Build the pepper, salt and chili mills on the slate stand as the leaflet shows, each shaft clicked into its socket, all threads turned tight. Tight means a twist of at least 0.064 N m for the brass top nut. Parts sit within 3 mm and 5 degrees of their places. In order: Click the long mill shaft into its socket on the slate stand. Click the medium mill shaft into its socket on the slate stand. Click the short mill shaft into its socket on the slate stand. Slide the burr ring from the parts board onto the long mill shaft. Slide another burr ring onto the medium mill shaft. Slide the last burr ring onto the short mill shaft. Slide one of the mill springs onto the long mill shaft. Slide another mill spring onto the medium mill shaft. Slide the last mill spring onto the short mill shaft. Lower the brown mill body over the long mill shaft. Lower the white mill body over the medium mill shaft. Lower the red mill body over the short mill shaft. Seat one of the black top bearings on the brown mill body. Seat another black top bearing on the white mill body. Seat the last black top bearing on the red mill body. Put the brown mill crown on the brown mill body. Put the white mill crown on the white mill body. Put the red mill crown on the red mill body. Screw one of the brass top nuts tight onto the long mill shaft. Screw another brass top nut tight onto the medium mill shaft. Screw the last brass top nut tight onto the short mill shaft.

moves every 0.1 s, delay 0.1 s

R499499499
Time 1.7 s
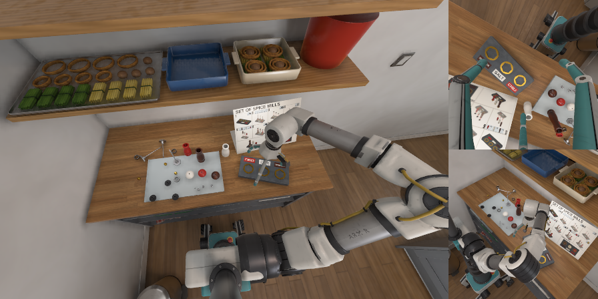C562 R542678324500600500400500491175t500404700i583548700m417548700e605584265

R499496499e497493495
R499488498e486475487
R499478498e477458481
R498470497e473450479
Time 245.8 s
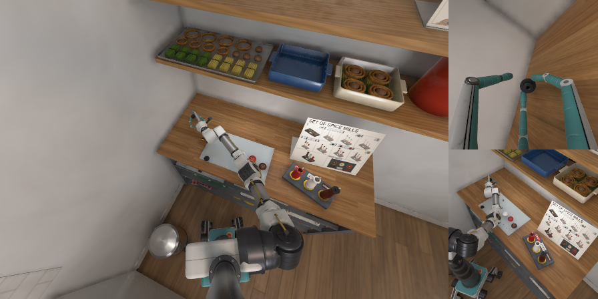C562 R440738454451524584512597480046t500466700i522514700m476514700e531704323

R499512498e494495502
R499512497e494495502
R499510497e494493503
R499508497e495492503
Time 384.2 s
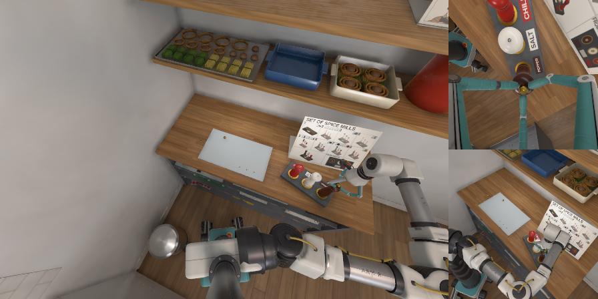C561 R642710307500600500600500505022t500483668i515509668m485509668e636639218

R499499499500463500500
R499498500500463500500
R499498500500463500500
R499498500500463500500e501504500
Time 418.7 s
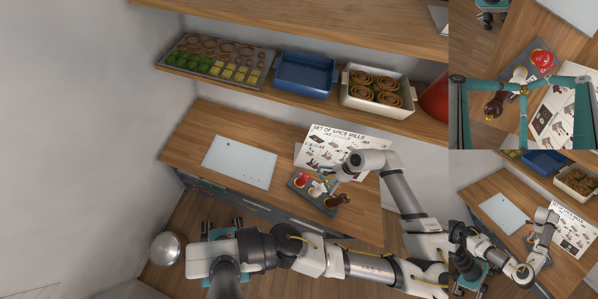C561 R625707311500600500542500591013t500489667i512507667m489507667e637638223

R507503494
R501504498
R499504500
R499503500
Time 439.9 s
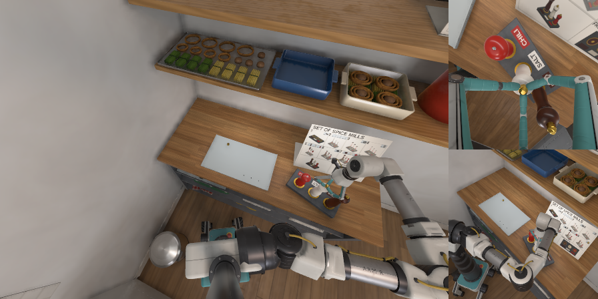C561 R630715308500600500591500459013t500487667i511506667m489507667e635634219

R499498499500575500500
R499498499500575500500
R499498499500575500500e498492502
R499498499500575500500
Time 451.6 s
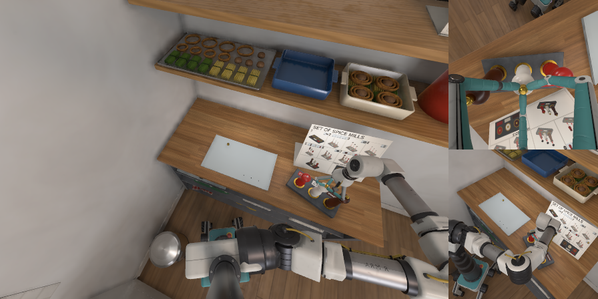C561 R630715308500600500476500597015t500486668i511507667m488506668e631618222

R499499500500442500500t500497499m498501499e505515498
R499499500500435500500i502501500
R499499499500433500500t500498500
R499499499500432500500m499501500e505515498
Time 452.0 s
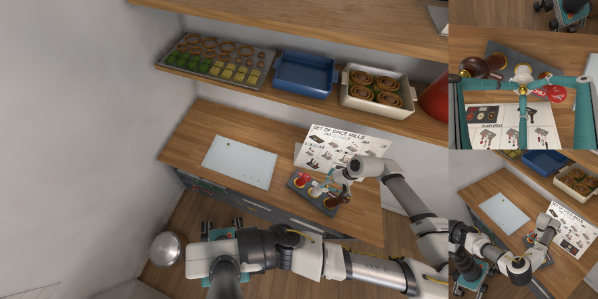C561 R630715308500600500427500568020t500483667i513508667m486508667e632621221

R499498499500431500500i501500500
R499499499500431500500
R499499499500431500500
R498499500500432500500e504513499
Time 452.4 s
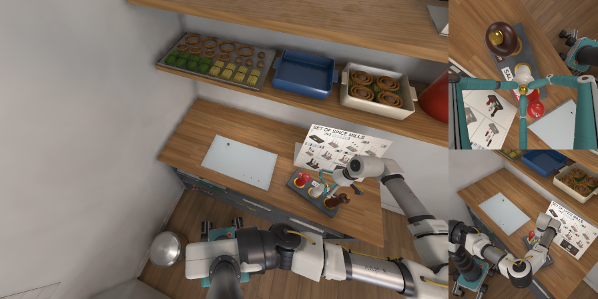C561 R630715308500600500400500495022t500482668i515509668m485508667e633626220

R498499500500432500500
R499499500500432500500
R499499499500432500500
R499499499500432500500e503511498
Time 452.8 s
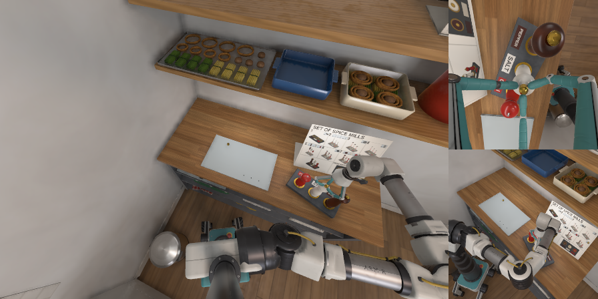C561 R630715308500600500434500425022t500482668i515509668m485508667e634629220

R499498499501432500500
R499498500501431500500
R499499499500431500500
R498499499500431499500e502509500
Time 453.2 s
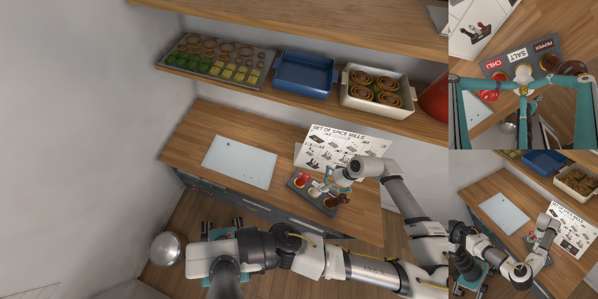C561 R630715308500600500498500400022t500482668i515509668m485508667e635632219

R499499500500432500500
R499498500500436500500
R499499499500454500500
R498499499500475500500
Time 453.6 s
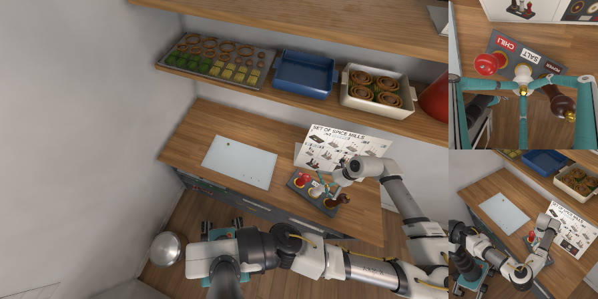C561 R630715308500600500577500436022t500482668i515509668m485508667e635634219

hold
hold
hold
hold
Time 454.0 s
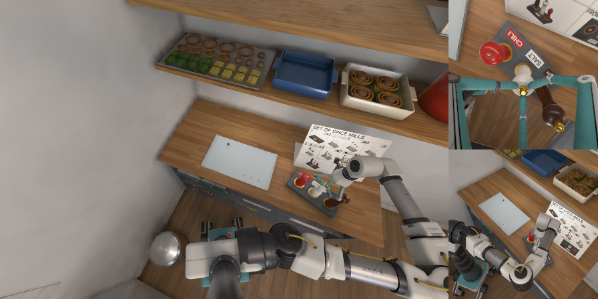C561 R630715308500600500589500454022t500482668i515509668m485508667e635635219

hold
R499498499
R500498499
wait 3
Rt500503500i498498500m502499500
Rt500505500i496497500m504498500
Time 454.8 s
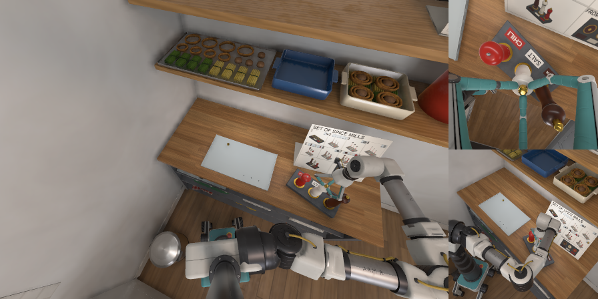C561 R630715308500600500589500454022t500482668i515509668m485508667e635635219

Rt500505500i496497500
Rt500505500i495498500m504498500
Rt500503498i497499498m502499499
Rt500507495i492496495m507496495
Rt500511492i488492491m512493492
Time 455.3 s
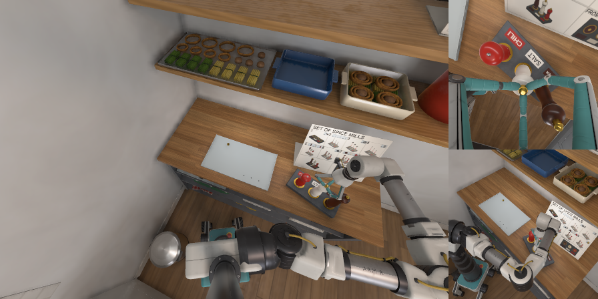C561 R630715308500600500589500454014t500487668i511507668m488507668e635635219

Rt500512492i487491491m513492491
Rt500511493m513492492
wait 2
R499498499500524500500e500501500
R499498499500547500500
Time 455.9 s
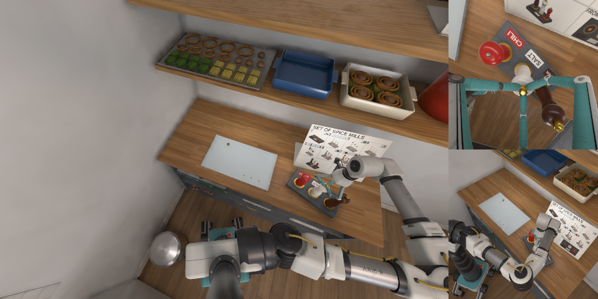C561 R630715308500600500589500454012t500488667i511507667m489507666e635635219

R499498499500566500500t500509495i489493493m511493494
R499498499501571500500t500507496i490494494m509494495e498493500
R499498499501572500500t500509495i489493493m511493493
R499498499501572500500t500510494i487492492m512492492e499496500
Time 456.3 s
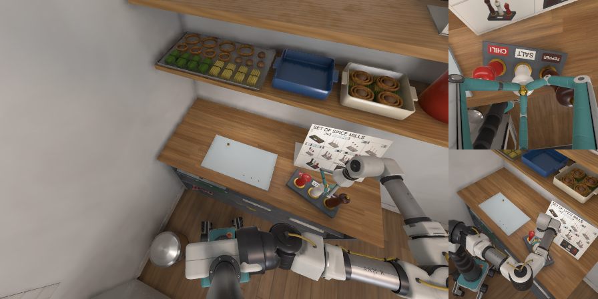C561 R630715308500600499545500411013t500488667i511506667m489507667e635633219

R499499499500572500500t500511494m513492492
R498499500500573500500
R499499500500573500500
R499499500500573500500e498492502
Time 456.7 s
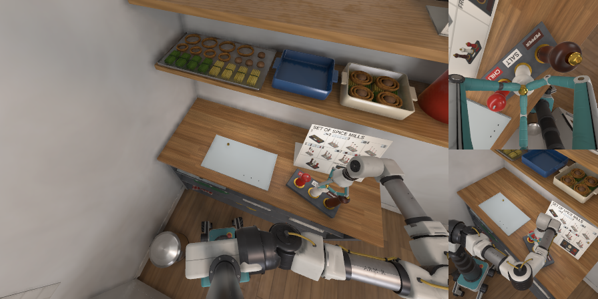C561 R630716308500600500463500407012t500488667i511506667m489507666e634630219

R499499500500572500500
R499499500500571500500
R499499499500561500500e498493501
R499499499500549500500
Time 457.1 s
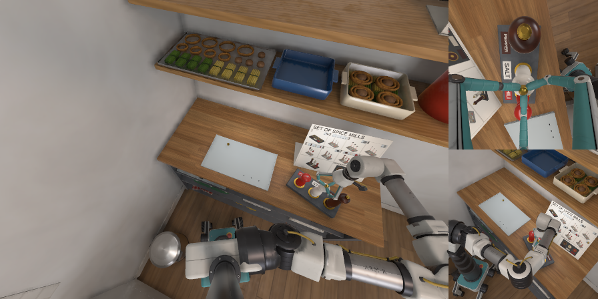C561 R630715308500600500406500466012t500488667i511506667m489507666e633627220

R499499499500540500500
R499499499500537499500t500508496i487495493m509490494
R499499499500536499500t500507496i488496494m507490494
R499499499500534500500t500508496i486496493m508489494e500497501
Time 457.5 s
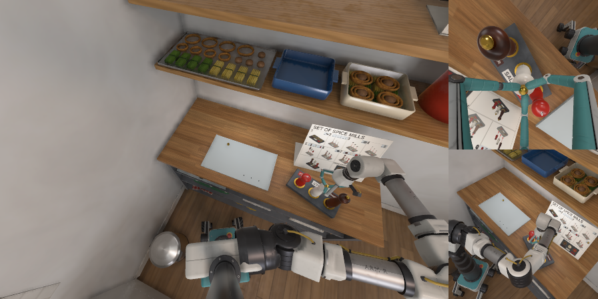C561 R630715308500600500402500519013t500488667i512505667m491509666e633624220

R499499499500524500500t500510495i485496492m510489493
Rt500510494i484496491m511489492
hold
Rm511489492
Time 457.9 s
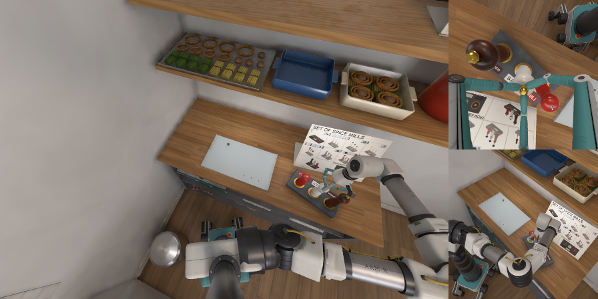C561 R630716308500600500413500548013t500488667i513505667m490508666e632623221

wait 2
R498499499501505500500
R498499499501509500500i483497491
hold
R498499499500505499500
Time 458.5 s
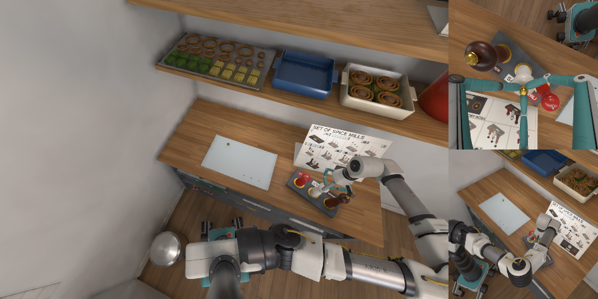C561 R630716308500600500415500552013t500488666i513504667m490508666e632623220

hold
Ri482498491m511488492
hold
R499499500500500500500
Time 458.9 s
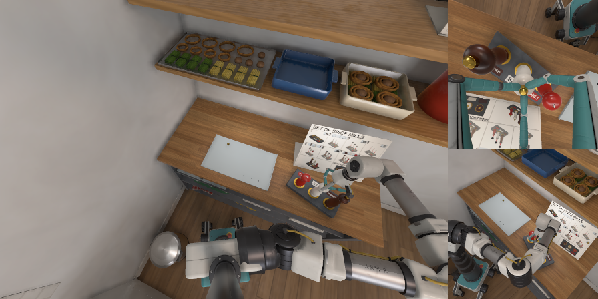C561 R630716308500600500417500556013t500488666i512504667m489508666e632623221

hold
Rt500509495i483499492
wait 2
Rt500505498i491499496m506493496
R499499501500499500500t500500499i500499500m501500500
R499499501500498500500t500499500i501500500m499500500
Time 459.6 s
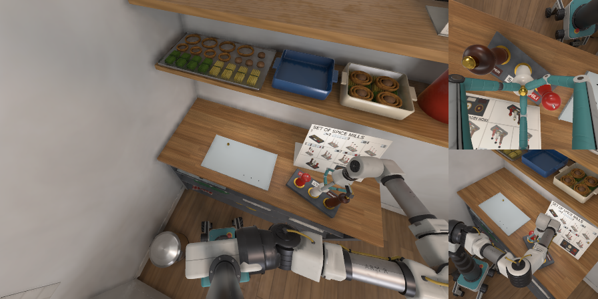C561 R630716308500600500417500555013t500488667i511505667m488507667e632623221

R499499500500494500500t500499500i502501500m499501500
R499498500500479500500t500499500m498501500
R499498500500465499500
R499501500500467499500t500499499
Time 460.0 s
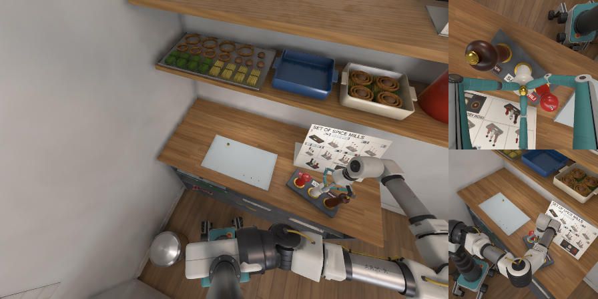C561 R630716308500600500410500544017t500486667i513505667m487508667e632623220

R499506500m501500500e503509502
R499509499
R499512499
R499515499499500500500t500500501i501500502
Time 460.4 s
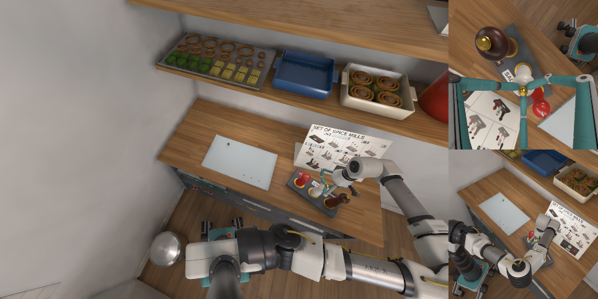C561 R631716308500600501402500521018t500485665i513506665m486509666e633625220

R499518500t500498503i501502503m499500502
R499518500t500500502i498500502m503498501
R499518500499500501500t500504500i494498500m507495499
Rt500508498i490495497m511493496
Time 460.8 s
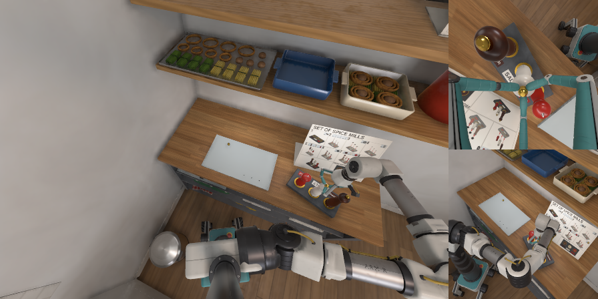C561 R632717309501600501402501521017t500485663i512506663m486509664e635625222

R499517499t500510497i487494496m514491495
Rt500510497
Rt500507499
Ri490494498m509494498
R499512500t500503500i495497500m505497500
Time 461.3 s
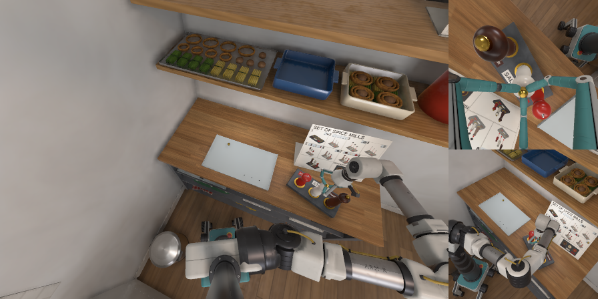C561 R632717309500600501402500521012t500488660i510506661m489507661e635625222

R499507500t500500501i500500501m501500500
R499502500t500499501i501500501m500500501
R499497500t500498501i501501501m499501501
R499492499t500497500i501501501m498501501
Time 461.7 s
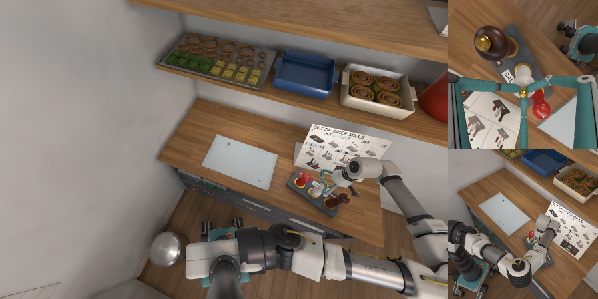C561 R632717309500600500402500521013t500487660i511507661m489508661e634625221

R499487499t500497500i502501501m497501501
R498482499i502501500
R498479500t500500501
R498483500t500498502i503502501m497501501
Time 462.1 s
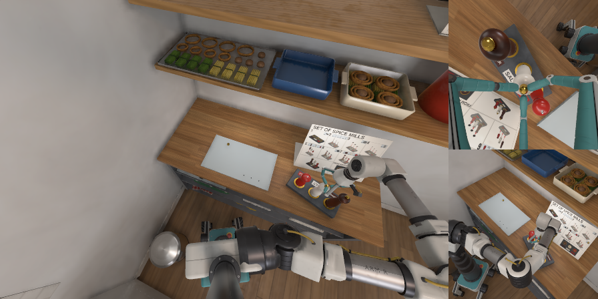C561 R631714308500600500402500521020t500484661i513508662m486509662e633624220

R498489500t500496504i504502503m496502503
Rt500495504i505502504m496502504
R499498499t500496503m497502503
Rt500497502i502501502m498501502
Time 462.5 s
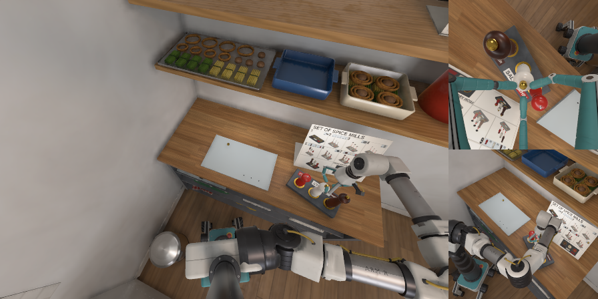C561 R630710308500600500402500521029t500479665i518511666m482511666e632623219

hold
Rt500499501i501501501m499500501
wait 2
R498490500500499500500
R496482501500498500500t500503499i496498499m504498499e501503501
R488480506500495500500t500502500i499499500m501499500
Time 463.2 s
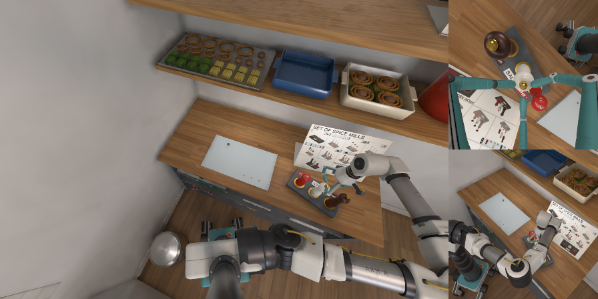C561 R630710308500600500402500521034t500477667i520512667m480512667e632623219

R478485512500492500500t500503498i496498498m504498498
R464495521500489500500t500500501i501500501m499500501
R454503528500488500500
R447511533500487500500m498501501
